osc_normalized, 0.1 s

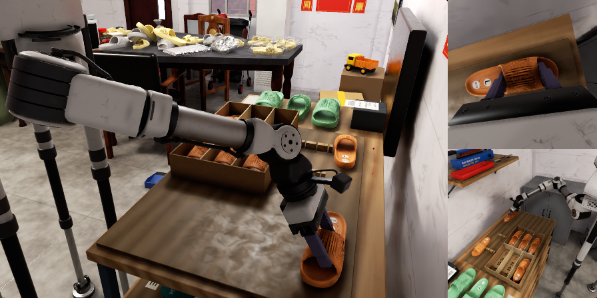R 873 50 50, 50 4 -86, 11 -99 2, 63. Base. Camera 960 -475 513, -46 76 -46, 86 51 0

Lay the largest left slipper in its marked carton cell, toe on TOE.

[-0.001, 0.000, -0.004, 0.000, 0.000, 0.000, 0.01, 0.000, 0.000, 0.000]
